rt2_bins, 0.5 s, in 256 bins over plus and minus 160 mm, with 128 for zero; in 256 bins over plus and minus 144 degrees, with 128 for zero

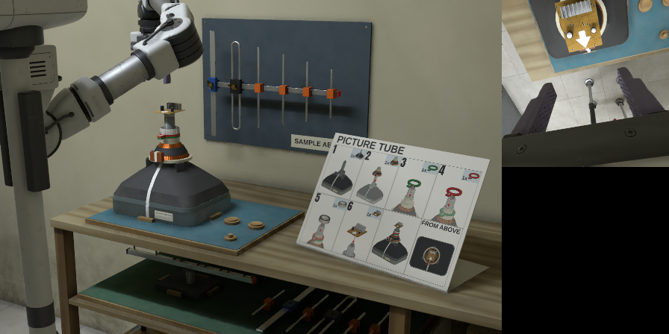R 739 150 394, 0 -1 -100, 11 -99 1, 74. Camera -603 -1188 632, 77 59 -25, 60 -80 0

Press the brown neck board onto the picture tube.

0 127 128 129 128 128 128 84
